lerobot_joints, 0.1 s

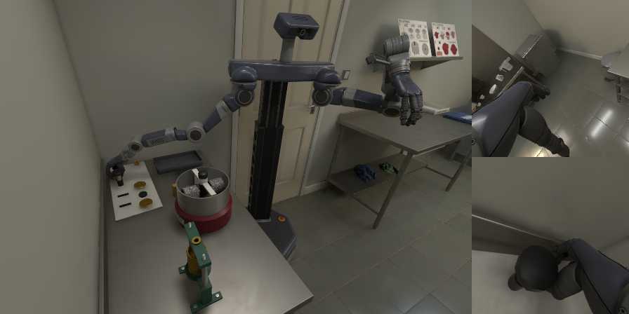R joints 87 54 4 22 -12 -34 12, 105 -872 28, -1 -10 -100, -9 -99 10, 21, tips 16 29 124, 24 66 125, 6 65 125, -10 40 60, -21 40 55. L joints 47 95 -39 94 70 -113 35, 488 252 499, 0 0 -100, -100 0 0, 96, tips 15 12 123, 21 -106 124, 4 -106 125, -13 -107 122, -28 -104 102. Torso joints 649. Base. Camera 1158 -386 734, -86 12 -49, 12 99 4
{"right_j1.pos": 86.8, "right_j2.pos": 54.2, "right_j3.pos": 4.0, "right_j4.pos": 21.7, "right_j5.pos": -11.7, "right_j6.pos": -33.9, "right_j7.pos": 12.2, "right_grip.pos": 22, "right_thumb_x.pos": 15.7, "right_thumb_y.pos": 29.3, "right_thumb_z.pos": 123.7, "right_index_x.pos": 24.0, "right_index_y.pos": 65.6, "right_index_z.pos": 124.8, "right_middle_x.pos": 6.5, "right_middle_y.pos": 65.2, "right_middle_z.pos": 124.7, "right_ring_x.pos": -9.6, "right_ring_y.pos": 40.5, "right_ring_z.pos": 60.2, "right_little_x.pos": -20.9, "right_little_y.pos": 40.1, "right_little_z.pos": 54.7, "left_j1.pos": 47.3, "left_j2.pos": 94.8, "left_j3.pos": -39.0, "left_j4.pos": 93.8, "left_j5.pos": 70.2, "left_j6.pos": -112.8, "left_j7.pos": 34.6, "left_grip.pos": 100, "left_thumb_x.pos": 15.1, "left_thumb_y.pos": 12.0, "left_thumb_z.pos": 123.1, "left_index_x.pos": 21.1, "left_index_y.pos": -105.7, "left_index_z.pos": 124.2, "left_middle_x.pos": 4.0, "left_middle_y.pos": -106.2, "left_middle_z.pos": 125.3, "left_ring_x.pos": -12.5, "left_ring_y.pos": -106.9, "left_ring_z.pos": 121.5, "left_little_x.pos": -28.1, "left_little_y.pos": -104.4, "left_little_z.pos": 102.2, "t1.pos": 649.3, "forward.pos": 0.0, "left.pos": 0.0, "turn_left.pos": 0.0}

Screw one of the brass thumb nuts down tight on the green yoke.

{"right_j1.pos": 86.9, "right_j2.pos": 54.1, "right_j3.pos": 4.1, "right_j4.pos": 22.5, "right_j5.pos": -11.0, "right_j6.pos": -34.5, "right_j7.pos": 10.9, "right_grip.pos": 6, "right_thumb_x.pos": 16.7, "right_thumb_y.pos": 52.3, "right_thumb_z.pos": 115.7, "right_index_x.pos": 22.0, "right_index_y.pos": 54.6, "right_index_z.pos": 121.8, "right_middle_x.pos": 5.5, "right_middle_y.pos": 53.2, "right_middle_z.pos": 120.8, "right_ring_x.pos": -9.7, "right_ring_y.pos": 40.5, "right_ring_z.pos": 58.0, "right_little_x.pos": -20.8, "right_little_y.pos": 40.2, "right_little_z.pos": 53.2, "left_j1.pos": 47.3, "left_j2.pos": 94.8, "left_j3.pos": -39.0, "left_j4.pos": 93.8, "left_j5.pos": 70.2, "left_j6.pos": -112.8, "left_j7.pos": 34.6, "left_grip.pos": 100, "left_thumb_x.pos": 15.1, "left_thumb_y.pos": 12.0, "left_thumb_z.pos": 123.1, "left_index_x.pos": 21.1, "left_index_y.pos": -105.7, "left_index_z.pos": 124.2, "left_middle_x.pos": 4.0, "left_middle_y.pos": -106.2, "left_middle_z.pos": 125.3, "left_ring_x.pos": -12.5, "left_ring_y.pos": -106.9, "left_ring_z.pos": 121.5, "left_little_x.pos": -28.1, "left_little_y.pos": -104.4, "left_little_z.pos": 102.2, "t1.pos": 649.3, "forward.pos": 0.0, "left.pos": 0.0, "turn_left.pos": 0.0}
